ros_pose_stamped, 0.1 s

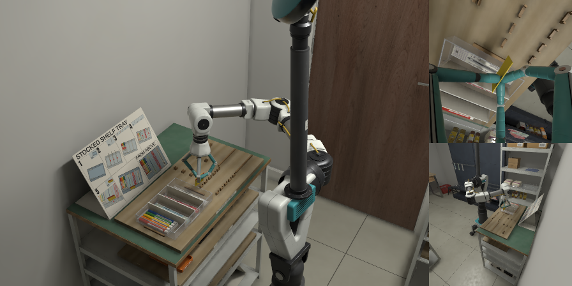R 508 -86 84, -4 11 -99, -99 -13 3, 1, tips 0 -7 167, 5 4 167, -6 3 167. Base. Camera -609 1147 1491, 52 -62 -59, -77 -64 0
pose: {position: {x: 0.5082, y: -0.0858, z: 0.0843}, orientation: {x: -0.751, y: 0.658, z: 0.052, w: 0.028}}
gripper: {position: 0.0006}
thumb: {thumb_x: 0.0000, thumb_y: -0.0071, thumb_z: 0.1672}
index: {index_x: 0.0052, index_y: 0.0036, index_z: 0.1675}
middle: {middle_x: -0.0058, middle_y: 0.0034, middle_z: 0.1675}
base: {forward: 0.0000, left: 0.0000, turn_left: 0.000}

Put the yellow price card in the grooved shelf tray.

pose: {position: {x: 0.4659, y: -0.0239, z: 0.0934}, orientation: {x: -0.753, y: 0.654, z: 0.070, w: 0.030}}
gripper: {position: 0.0000}
thumb: {thumb_x: 0.0000, thumb_y: -0.0039, thumb_z: 0.1655}
index: {index_x: 0.0015, index_y: 0.0007, index_z: 0.1654}
middle: {middle_x: -0.0027, middle_y: 0.0016, middle_z: 0.1654}
base: {forward: 0.0000, left: -0.0001, turn_left: 0.000}
